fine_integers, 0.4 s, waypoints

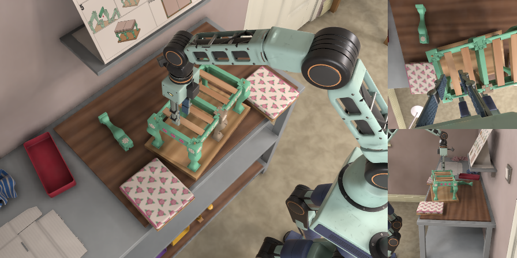R 580 104 1003, 1 0 -100, 0 -100 0, 38. Base. Camera 200 617 1966, 28 -44 -85, -82 -57 2
57957,10424,100260,-31367,10,-84,3782,0,0,0

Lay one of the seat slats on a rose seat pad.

57314,10060,97713,-31368,149,-66,3783,-15,1,0
